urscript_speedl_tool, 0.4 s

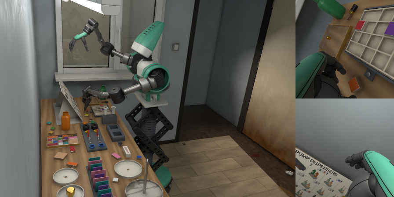R -477 411 1946, 0 100 0, -95 0 -33, 96, tips 15 -12 123, 21 106 124, 4 106 125, -13 107 122, -28 104 102. L -433 894 1984, -27 96 2, -6 1 -100, 31, tips 15 -15 124, 15 -79 125, 6 -43 74, -10 -40 66, -22 -39 60. Base. Camera 933, 3 36 93, 100 -9 0

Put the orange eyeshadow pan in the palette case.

speedl(in_tool([0.000, 0.000, 0.000, 0.00, 0.00, 0.00]), a=5) # right
rq_move(0) # right
set_thumb([0.000, 0.000, 0.000]) # right
set_index([0.000, 0.000, 0.000]) # right
set_middle([0.000, 0.000, 0.000]) # right
set_ring([0.000, 0.000, 0.000]) # right
set_little([0.000, 0.000, 0.000]) # right
speedl(in_tool([0.009, -0.003, 0.031, 0.01, 0.01, 0.06]), a=5) # left
rq_move(192) # left
set_thumb([-0.003, -0.012, 0.000]) # left
set_index([0.000, 0.013, 0.000]) # left
set_middle([0.000, 0.000, 0.000]) # left
set_ring([0.000, 0.000, 0.000]) # left
set_little([0.000, 0.000, 0.000]) # left
set_base([0.000, 0.000, 0.000])
